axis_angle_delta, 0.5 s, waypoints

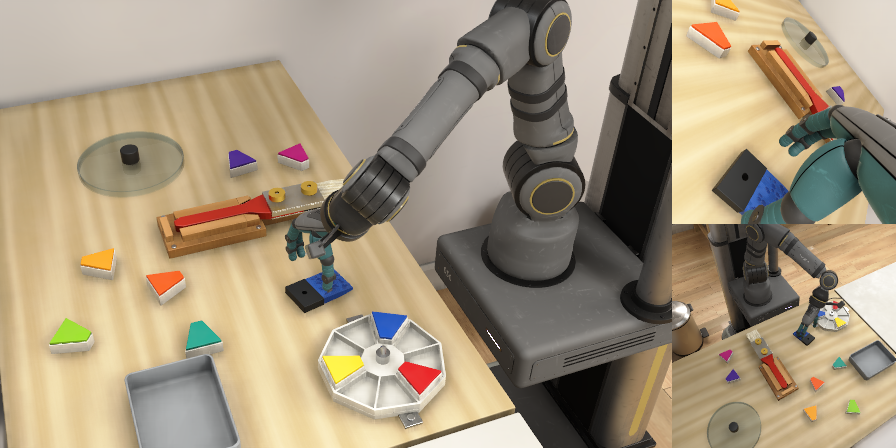R 440 42 56, 5 1 -100, 25 -97 0, 65, tips 13 1 104, 18 78 105, 4 78 105. Base. Camera 716 878 843, -27 -73 -63, -94 35 0

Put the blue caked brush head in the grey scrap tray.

position: 0.1 -0.4 -3.9; rotation: -0.07 0.10 -0.99 1.1; gripper: 6.5; thumb: 0.0 0.2 0.0; index: 0.0 -0.1 0.0; middle: 0.0 -0.1 0.0
base: 0.0 0.0 0.0
